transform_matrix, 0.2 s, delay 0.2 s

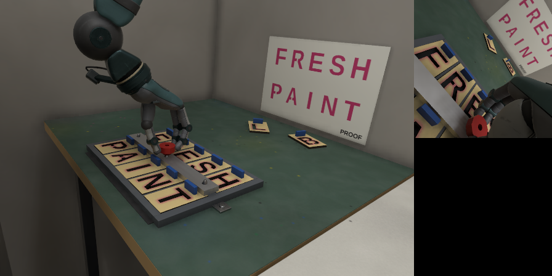R 228 -270 48, -13 -13 -98, 71 -71 0, 27, tips 15 25 124, 23 67 125, 7 67 125. Base. Camera -320 -415 285, 93 11 -36, 14 -99 5
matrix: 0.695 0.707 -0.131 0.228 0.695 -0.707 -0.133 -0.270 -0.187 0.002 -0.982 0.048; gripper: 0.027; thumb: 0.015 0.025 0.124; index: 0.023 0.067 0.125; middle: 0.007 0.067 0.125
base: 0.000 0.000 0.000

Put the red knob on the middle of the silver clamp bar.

matrix: 0.776 0.624 -0.088 0.228 0.620 -0.781 -0.070 -0.270 -0.112 0.000 -0.994 0.046; gripper: 0.012; thumb: 0.017 0.036 0.122; index: 0.023 0.061 0.124; middle: 0.006 0.060 0.123
